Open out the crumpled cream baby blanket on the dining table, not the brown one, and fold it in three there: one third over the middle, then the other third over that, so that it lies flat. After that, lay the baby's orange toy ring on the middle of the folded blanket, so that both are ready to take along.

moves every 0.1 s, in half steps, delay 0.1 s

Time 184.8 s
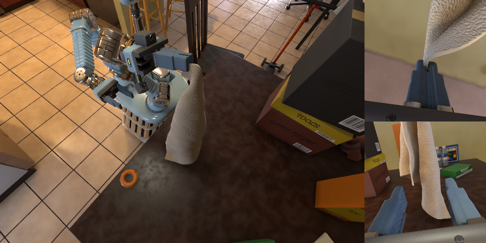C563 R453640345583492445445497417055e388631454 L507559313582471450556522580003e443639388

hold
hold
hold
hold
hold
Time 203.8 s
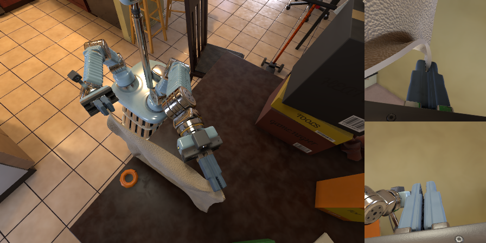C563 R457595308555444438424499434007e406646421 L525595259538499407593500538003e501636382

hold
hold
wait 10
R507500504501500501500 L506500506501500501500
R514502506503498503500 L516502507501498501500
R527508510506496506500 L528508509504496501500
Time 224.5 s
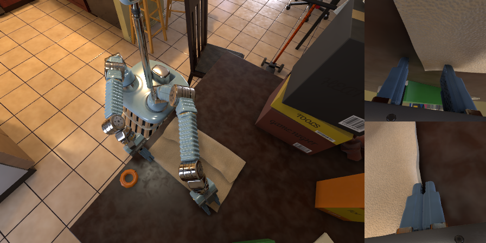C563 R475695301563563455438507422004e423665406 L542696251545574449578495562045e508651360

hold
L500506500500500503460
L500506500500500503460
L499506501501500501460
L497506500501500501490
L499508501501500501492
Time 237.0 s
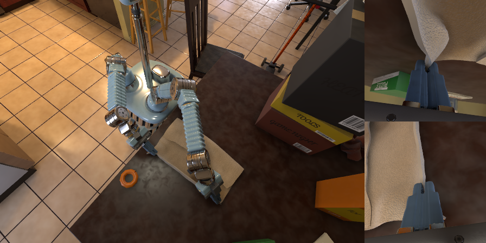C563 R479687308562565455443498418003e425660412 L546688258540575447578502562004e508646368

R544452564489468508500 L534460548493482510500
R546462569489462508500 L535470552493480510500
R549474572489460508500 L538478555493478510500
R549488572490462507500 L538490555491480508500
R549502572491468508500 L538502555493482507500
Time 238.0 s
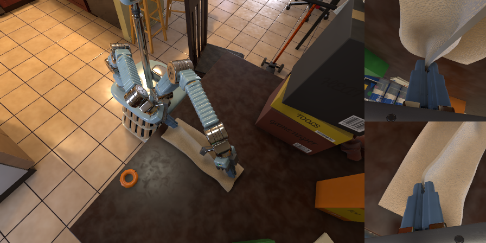C563 R503681340569570480494478403003e431651425 L564684283544575451555521581004e505637384

R524536538499474504500 L518526530500494506500
R517528528499480504500 L514520523501494504500
R510520521500486503500 L507514516
R504510510 L504504507
R501506504
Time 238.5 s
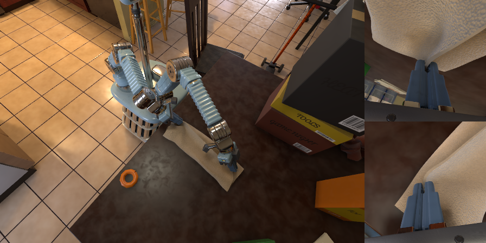C563 R508689348568573491513477404003e433651425 L568690289544577454550522584005e505636386

hold
hold
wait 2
R500498503500498500510 L500498503500500500503
R500498503500498500504
R500498503500500500513 L500496503500500500512
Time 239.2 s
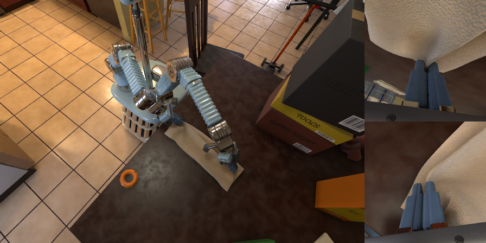C563 R509690348568573493514477404011e433652425 L569690289544577454550522584006e505636386

R501494504 L501494504
R501492507500500500514 L500492506500500500511
R501484510 L503484511
R500474514500500500508 L503472517500500500507
R499460518 L503456525
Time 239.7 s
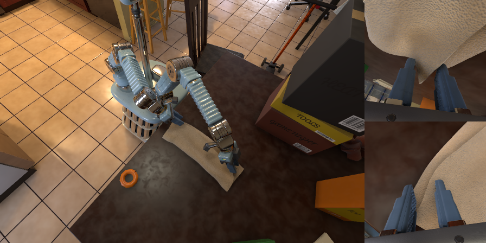C563 R509688349568573493514477404035e433651425 L569689290544578454550522584035e505636387

R494448523499502499510 L500446528500500500507
R483442520504508493500 L491440525501506496500
R466446514509516486513 L477440520503512492506
R445450504513524476500 L459442510507520487500
R428452498516532468511 L445444501511526483505
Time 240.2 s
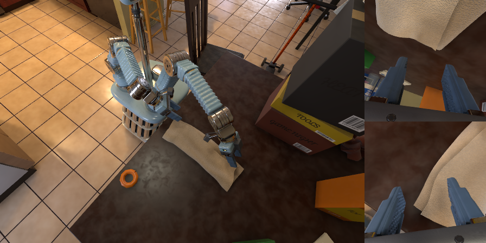C563 R504677353572568490505480402060e429646430 L567676296544577453555519582049e501633392

R421456494519536465500 L441448494511528480500
R422460493520536466504e439466544 L442454493511528480500e480494511
R438470494516530473500 L453462496509524486500
R455476497511522480500 L467472498507516490500
R476486498506512489500 L480482500503510494500
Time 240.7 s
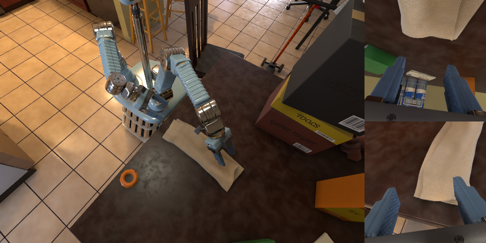C563 R487667351584549476474497403075e414636441 L553665294544575450573502568054e497632397

L493492501500504497503
R499498501 L499496501
hold
hold
L500496503500500500503
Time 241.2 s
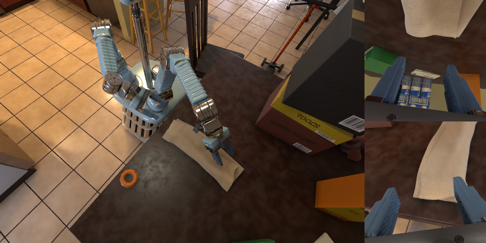C563 R485666351585547474471500404075e411635442 L552664294544574449575500566056e496631397

hold
hold
R503502494501500504492 L503504494500500500493
R509510483503502508471 L507512482500500500477
R517522466504504516500 L516526465
R524530453506504520461 L521536453500500500479
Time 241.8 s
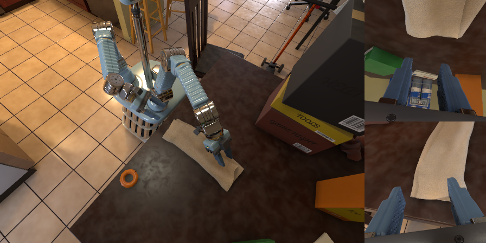C563 R486668348582551474470500405053e413636440 L553666291544574450575500566034e497632396

R528538441508506525500 L527546442500502500500
R529542438510506527475 L527550436500502500486
R527542445507506524500 L524548442
R523540455506506520493 L520544452499502499495
R516538470504504513500 L513540470
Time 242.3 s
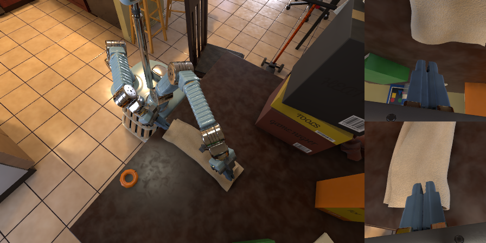C563 R493679334569568475466500406000e426648425 L559678276543575450576500565000e505638383

R509538483501502507500 L509540486
R501538496 L501538496
R501538501 L500536500
R500534503500500500500 L499534501
R500526503 L500526503
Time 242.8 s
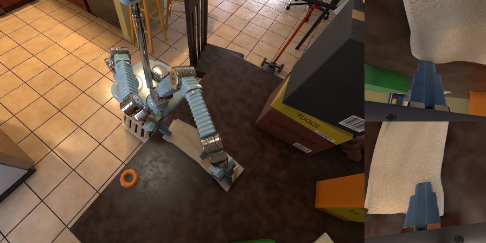C563 R495689330565572475465500406000e430654420 L561689273544574449576500565000e508640379

R499514504 L500514503
R499502504 L500500503
R499484501 L500482503
R500466500 L499466501
R499452501 L499450501
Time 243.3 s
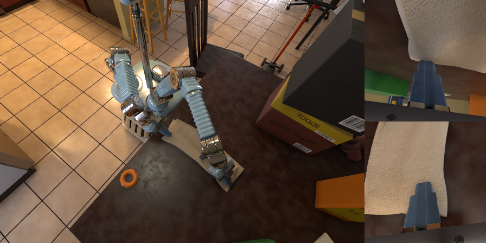C563 R495690330565572475465500406000e430653420 L561691273544574449576500565000e508640378

R500446503 L500444503
R499454504 L500454503
R500468503 L500468503
R499482501 L500482503
hold
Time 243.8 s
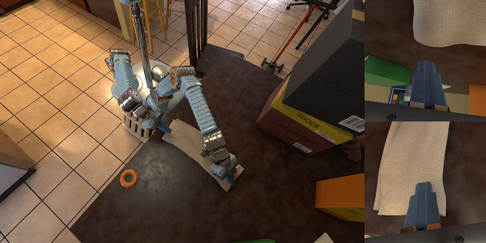C563 R495681330565572476465500406000e430655418 L561681273543574449576500565000e508640378

hold
hold
R496490507497500497510 L486494503503500503510
R489484508496500496523 L467490504504502504523
R477470514493500490500e489470528 L436482507508506506500
R469462517492500489528e480462537 L414478510514508509528
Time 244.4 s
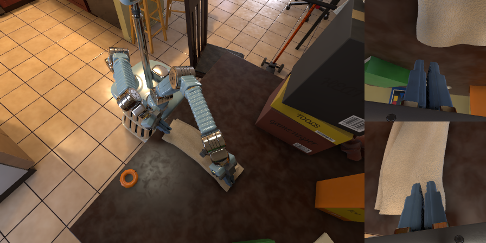C563 R494679331566571475465499407014e429653420 L558680273542576450577500564014e507640379

R465452521489502486500e467456544 L398474511517510509500
R463452523487502484525e460456542 L391472512518510510525
R460450522486500483500 L385472512520512511500
R460448522487500484524 L385472512520512511524
R460448522487500484500 L385474512520512511500
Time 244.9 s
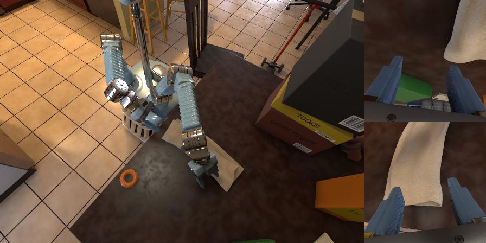C563 R485669335574559468464495407062e420642431 L533675276532585458582497557062e504639378

R460448522487500484517 L385474512520510511517
R459448524487500484500 L387480514518510513500
R457448522487500484500 L388488512517510511500
R457448525487500484500 L391498512517510511500
R456448527487500484500 L394508512518510510500
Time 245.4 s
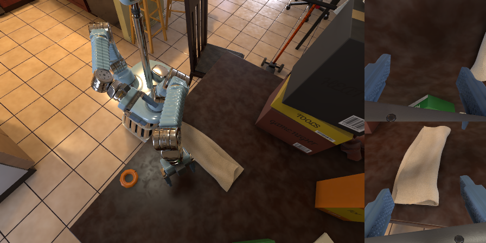C563 R475657340581545462462490408092e409635440 L505670278520593470587497549092e501641371

R455448528489502486500 L397512512518510510500
R455448528489500486500 L398514514516510510500e482520459
R456448527489500486500 L400516512516510510500
R456450527489500486500 L402516512516510510500
R456448527489500486500 L397516512518510510500
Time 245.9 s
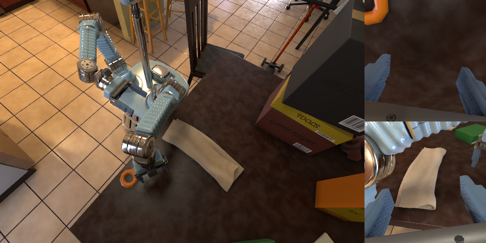C563 R464644346586530457460485409092e398632450 L479673281510598483591497541092e495646362

R456448527490500484500 L401514514516510510500
R457450525489500486500 L404514511516510510500
R463456525490500487500 L415512511514508509500
R472466520493500490500 L433510510511506506500
R482476513496500493500 L456504507507504504500
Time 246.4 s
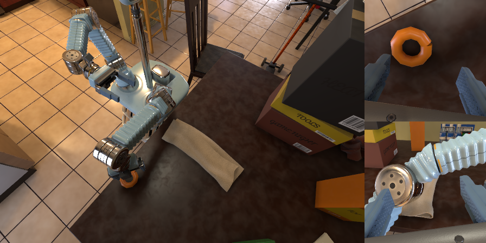C563 R453632352588515455458482411092e390630458 L455678283502600497594499533092e484652352

R490486507 L479500504
R496494504
hold
hold
hold
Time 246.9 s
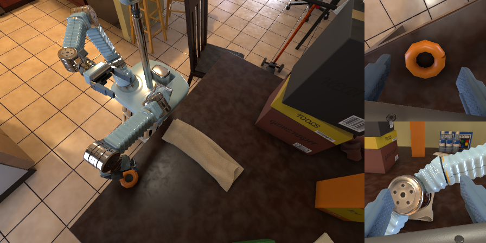C563 R450630353588511455457482412092e388630459 L449679284500600500595500531092e481654349

L503502500
L504512496
L506526489
L509536483500502500500
L509542483
L510544484
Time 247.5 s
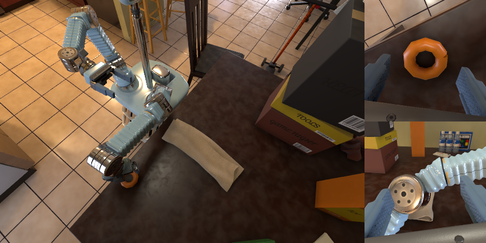C563 R450630353588511455457482412092e388630459 L450684282500600500595500531092e482655349

L507540490
L503536494
L500530500
L500524503
L500516503
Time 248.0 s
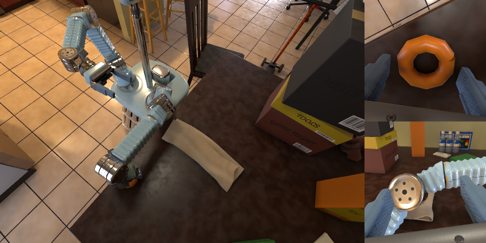C563 R450630353588511455457482412092e388630459 L451695279500600500595500531092e486655348

L499510501
hold
hold
hold
L500496503500500500475
hold
